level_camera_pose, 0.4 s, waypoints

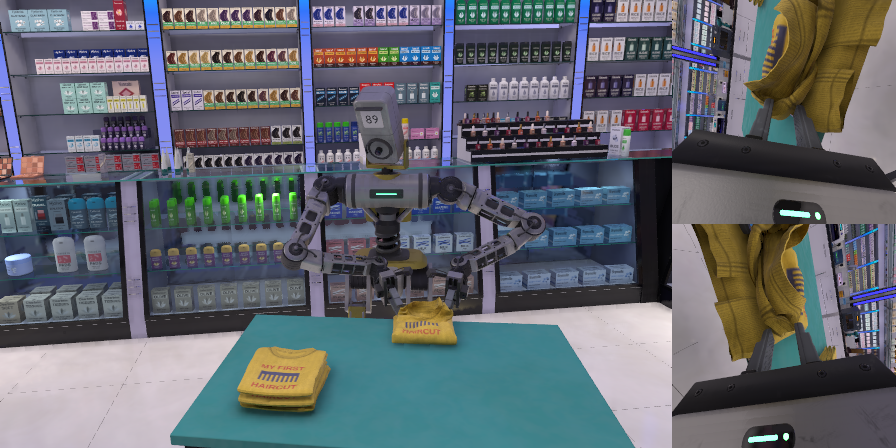R 177 638 1472, 24 34 -91, -6 -93 -37, 30. L 320 638 1445, -39 36 -85, 5 93 37, 30. Base. Camera 679, -1 24 97, 100 3 0
R544659618524534409494407463030 L580659611461536415505593537030 B500500500

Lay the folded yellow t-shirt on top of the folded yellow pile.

R544659618525535409494407463030 L580659611461537415506593537030 B455500500
